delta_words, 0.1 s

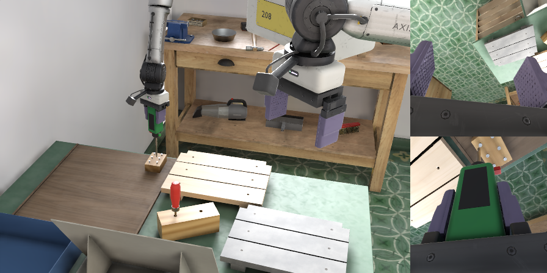R -165 847 1616, 0 100 -1, -79 1 62, 42. L 149 355 667, 0 100 0, -60 0 80, 94. Base. Camera 1088, 1 50 87, 100 -2 0

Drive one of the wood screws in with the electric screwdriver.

R left 1 down 16 away 2 tipaway 0 close 10 L right 0 B500500500
